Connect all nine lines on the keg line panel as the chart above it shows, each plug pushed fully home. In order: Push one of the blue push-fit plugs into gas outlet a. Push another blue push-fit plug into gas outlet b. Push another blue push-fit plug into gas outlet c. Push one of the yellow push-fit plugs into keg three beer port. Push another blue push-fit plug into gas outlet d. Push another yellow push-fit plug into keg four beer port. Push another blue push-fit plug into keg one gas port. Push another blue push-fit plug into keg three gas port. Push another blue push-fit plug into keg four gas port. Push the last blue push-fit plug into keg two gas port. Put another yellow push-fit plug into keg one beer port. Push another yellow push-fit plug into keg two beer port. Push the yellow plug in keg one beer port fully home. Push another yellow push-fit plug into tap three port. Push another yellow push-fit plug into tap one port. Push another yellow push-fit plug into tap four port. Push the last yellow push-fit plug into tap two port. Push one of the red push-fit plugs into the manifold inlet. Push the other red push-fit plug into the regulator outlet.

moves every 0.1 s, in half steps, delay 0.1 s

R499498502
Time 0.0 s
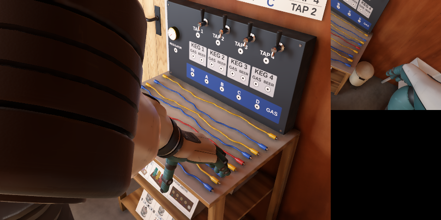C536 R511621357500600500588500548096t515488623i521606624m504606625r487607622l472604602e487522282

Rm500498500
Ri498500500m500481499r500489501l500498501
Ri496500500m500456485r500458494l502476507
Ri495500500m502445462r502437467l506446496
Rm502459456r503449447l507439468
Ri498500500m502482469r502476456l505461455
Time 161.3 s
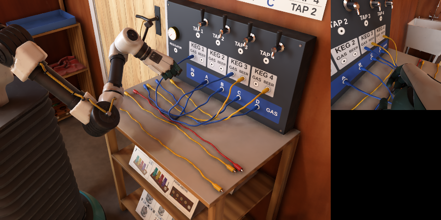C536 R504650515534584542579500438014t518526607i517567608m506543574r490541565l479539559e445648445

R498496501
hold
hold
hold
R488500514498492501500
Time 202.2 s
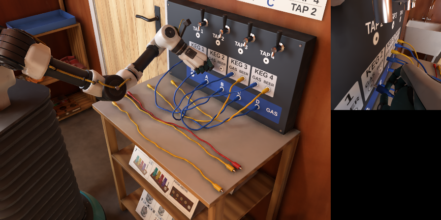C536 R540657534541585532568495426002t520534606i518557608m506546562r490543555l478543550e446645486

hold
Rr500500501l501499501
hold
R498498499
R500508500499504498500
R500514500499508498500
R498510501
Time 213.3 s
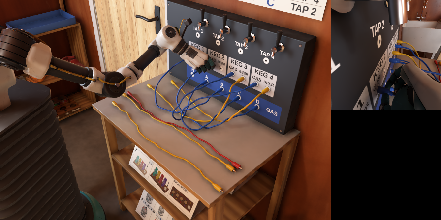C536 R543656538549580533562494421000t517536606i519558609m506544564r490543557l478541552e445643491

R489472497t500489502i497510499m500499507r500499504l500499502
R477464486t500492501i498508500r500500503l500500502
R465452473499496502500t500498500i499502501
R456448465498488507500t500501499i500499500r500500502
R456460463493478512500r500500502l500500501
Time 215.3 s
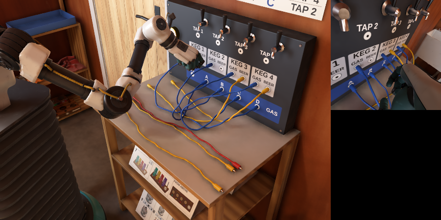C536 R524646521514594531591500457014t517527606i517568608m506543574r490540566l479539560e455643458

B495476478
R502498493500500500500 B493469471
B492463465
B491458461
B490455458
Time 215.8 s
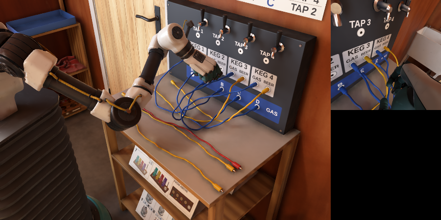C536 R539647495517594529586500449014t517527606i517568608m506543574r490540566l479539560e464643442

R494494502 B489453456
B489453455
B490454456
B491457459
B491461462
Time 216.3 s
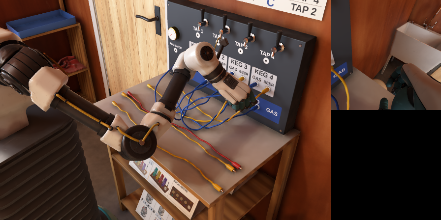C536 R559647449521594526577500437014t517527606i517568608m506543574r490540566l479539560e476643409

B492467468
B494473474
B496480482
B498489489
hold
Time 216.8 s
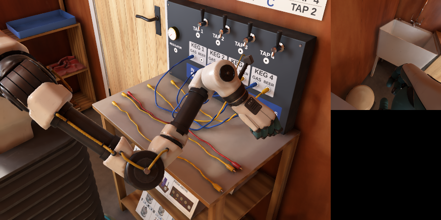C536 R568647418524594524571500429014t517527606i517568608m506543574r490540566l479539560e482643384

hold
hold
hold
hold
hold
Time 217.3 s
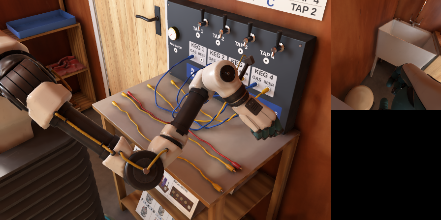C536 R568646419524594524571500429014t517527606i517568608m506543574r490540566l479539560e482643384

hold
hold
R492502500497494503500
R485510498492486507500
R477518494486474510500
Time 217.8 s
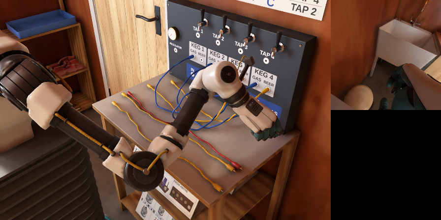C536 R567647419522595523572500431014t517527606i517568608m506543574r490540566l479539560e482643383

R471522494483468513500
R467526493479464515500
R465530494477462515500
R465532494477460513500
R465532494476460511500
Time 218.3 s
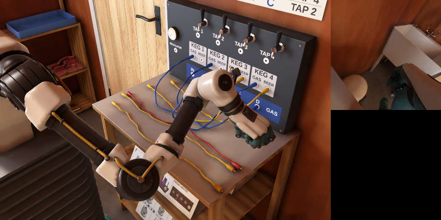C536 R559656416505599509590500457014t517527606i517568608m506543574r490540566l479539560e479641372

R463532494476460509500
R463530496475462507500
R463530496473462506500
R465532496474462504500
R465532496474460504500
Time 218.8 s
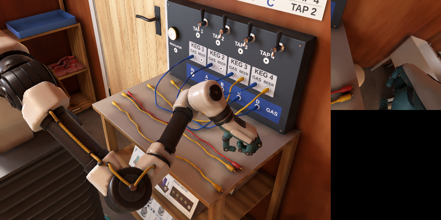C536 R551663414499599490599500486014t517527606i517568608m506543574r490540566l479539560e475641366

R465532494473460502500
R463532496473462500500
R463532496472462498500
R463532496474462495500
R463532496475460493500
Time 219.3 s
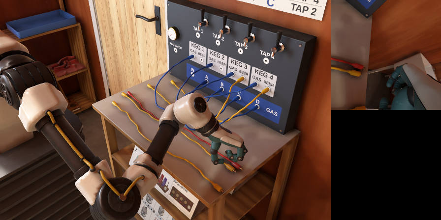C536 R543672412506594468598500519014t517527606i517568608m506543574r490540566l479539560e469643361

R463532496477462492500
R465530496476464490500
R472524498481472491500
R479518498486478494500
hold
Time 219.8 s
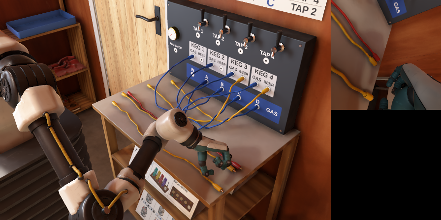C536 R536679410525585455588500548014t517527606i517568608m506543574r490540566l479539560e458647354

R496502501498496499500
R499498502
hold
hold
R500508500492496494500
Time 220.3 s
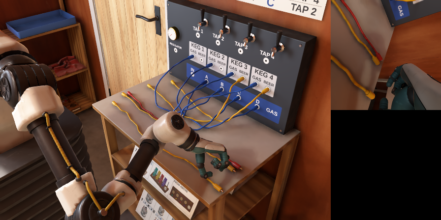C536 R535680410526585454587500550014t517527606i517568608m506543574r490540566l479539560e457647353

R501520496482490489500
R502530493472488483500
R502532491469486480500
R502538491468486478500
R502540491471486480500
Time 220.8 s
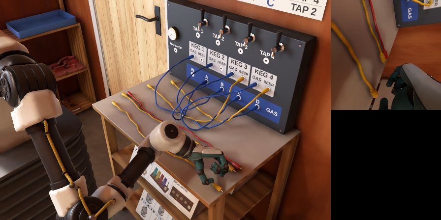C536 R537686407542569441581500558014t517527606i517568608m506543574r490540566l479539560e445660362

R500540494481490487500
R499534498
R498520501
hold
hold
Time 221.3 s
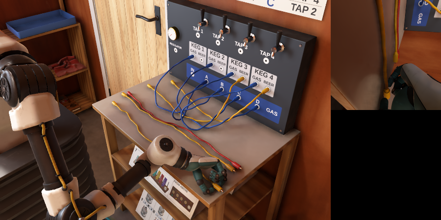C536 R537693406549562438579500562014t516527606i517568608m506543574r490540566l479539560e439663365

hold
R498498501t501505500i501495500
R499496502
Ri501495500
Ri500495500
Ri500495500
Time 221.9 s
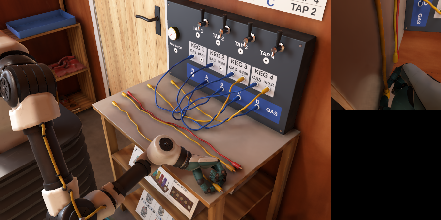C536 R537693407549562438579500562006t517532606i518563608m506543574r490540566l479539560e439663365

Rt500497501i500495500
Ri501495500
Rt500497500i501494499
Ri501494500
Ri501494500
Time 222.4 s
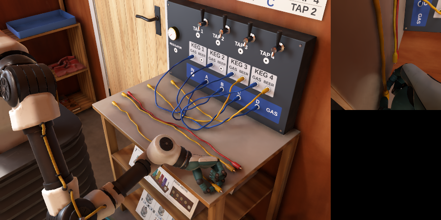C536 R537693407549562438579500562006t517529607i519557608m506543574r490540566l479539560e439663365

Rt500503499i500499499l500500499
Rt501507498i501496497m500500498r500501498l500501498
Rt501510496i501493494m500500497r500500497l501500497
R498488501t501513494i502488492m500500497r500500497l501501497
R500468500t501515492i503484489m500500497r500500497
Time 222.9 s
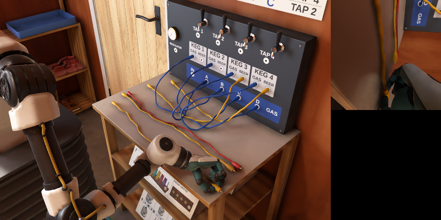C536 R537692406548562438579500562003t518532607i519557608m506543571r490540563l479539557e439663365

R503442511499494498500i503483490m500500497r500500497l501500498
R509422531503486497500t500509495i501487493m500500497r500500497l500500498
R518408553505474494500t500507496i501489494m500500497r500500497l500500498
R526402574508462493500m500500497l500500498
R532400586511454495500m500500497r500501497l500501498
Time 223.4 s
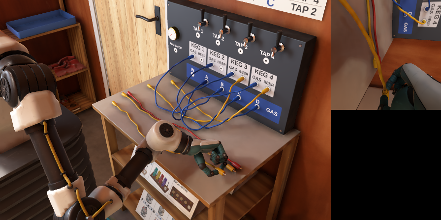C536 R541675416559562449568496573003t518532607i519556609m506543567r490540559l479540554e448658361

R534400592513452494500t500509495i502488493m500500497l500501498
R532402593513450496500t500510494i501487492m500501498
R530412591511450497500t500512492i502485490m500501498r500501499l500501499
R526420592510448497500t501514491i504484489m500501499l500501499
R521432592508448500500t501515491i503482488m500501499r499501499
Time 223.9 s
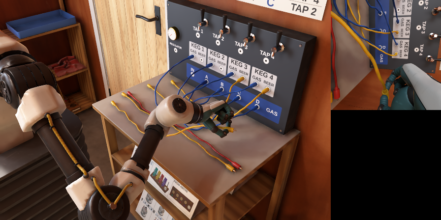C536 R548655436575563480536487592003t518532607i520556609m506544563r490541557l478541552e462649360

R518446588506448500500t501516490i503482487r499501499
R515460585504448501500
R511472584504448501500r500501499
R506478584502448501500
R506482582502448501500
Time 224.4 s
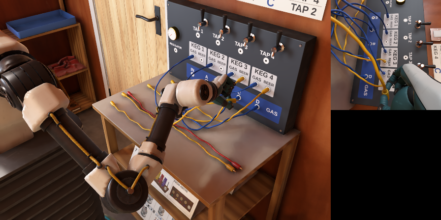C536 R552644459576563516494483598003t519532608i518556609m506545563r490543556l478542551e472646369

R506484582500448500500
R504484582500448500500
R501484585501448502500
R495482593502448501500
R483482610502450499500
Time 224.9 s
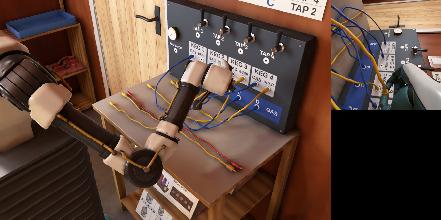C536 R553640483560564549449483584003t519532608i518556609m506545563r490543556l478542551e483646396

R468484622500456500500
R454488631500464500500
R443492630500474500500
R438496625500484500500
R433496625500488500500
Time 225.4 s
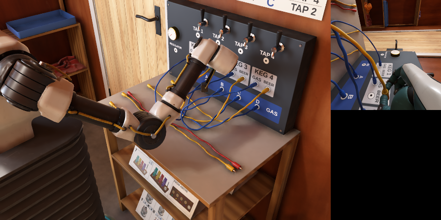C536 R542639515544563564428482567003t519532608i518556609m506545563r490543556l478542551e481643429

R433498625500490500500t499515491i504483489
R442508618t499516490i504482488
R455524606500502500500t499516489i504482487
R472542581500510500500
R489552553499518498500i504481487
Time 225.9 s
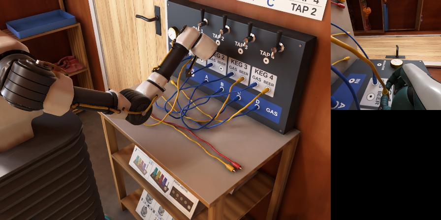C536 R530642540541563566425482564003t518532607i519557609m506545563r490543556l478542551e472640448

R502556533499522498500
R505554524500524500500
R505540515500518500500
R500522508500510500500
Rt500514491i503483489
